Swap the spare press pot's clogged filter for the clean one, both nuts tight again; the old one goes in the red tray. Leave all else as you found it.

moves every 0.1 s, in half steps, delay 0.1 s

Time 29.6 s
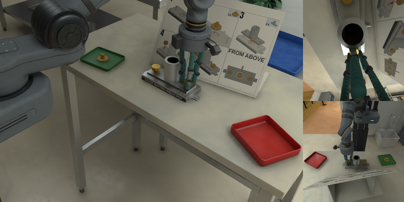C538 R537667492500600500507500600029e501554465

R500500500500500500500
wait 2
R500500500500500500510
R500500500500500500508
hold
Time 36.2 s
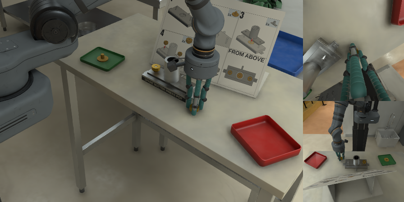C538 R542676468500600500578500437029e506556456

hold
hold
hold
hold
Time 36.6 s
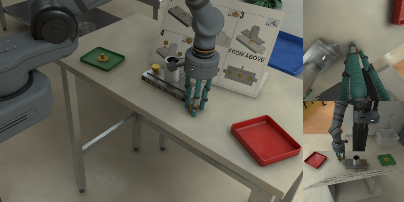C538 R542676468500600500578500437043e506556456

hold
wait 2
R500488500500526500500
R498472501500554500500
R498450505500578500500
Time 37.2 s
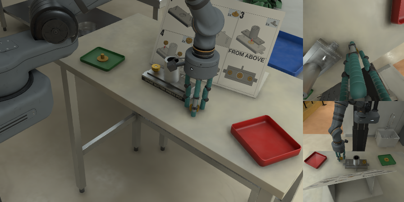C538 R542674468500600500569500427043e504555456

R493432511500594500495
R483428525498602501500
R470434542498602501500
R459444559498602501500
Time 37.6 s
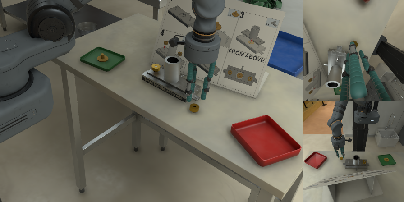C538 R539660472500600500506500400038e495546458

R453450572498604501500
R449458578498602501500
R448464580500602500500
R447468583500604500500
